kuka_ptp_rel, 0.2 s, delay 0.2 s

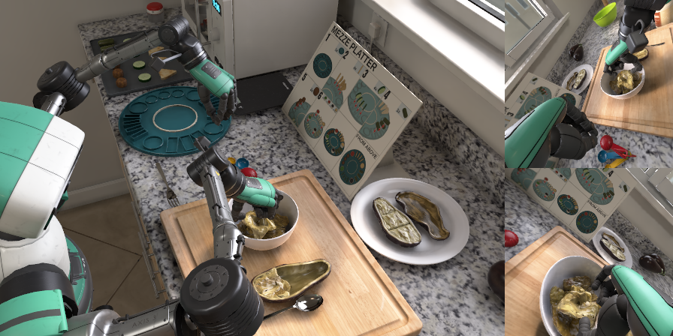R joints 123 21 -103 105 74 -77 88, 502 32 98, -1 0 -100, 100 -1 -1, 29, tips 16 16 107, 16 78 108, 7 43 74, -10 40 66, -21 39 59. L joints 101 68 -63 99 106 -82 -14, 500 258 210, 1 -1 -100, -65 76 -1, 0, tips 15 -41 124, 21 -51 126, 4 -50 125, -12 -51 122, -28 -53 109. Torso joints 220. Base. Camera 191 -708 973, 28 68 -67, 92 -38 0

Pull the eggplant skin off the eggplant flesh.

R: PTP_REL {A1 1.97, A2 6.87, A3 -0.61, A4 4.78, A5 0.90, A6 0.43, A7 -2.30}
R: GRIP(28.9)
L: PTP_REL {A1 0.10, A2 -0.21, A3 -0.01, A4 -0.11, A5 -0.09, A6 -0.09, A7 0.10}
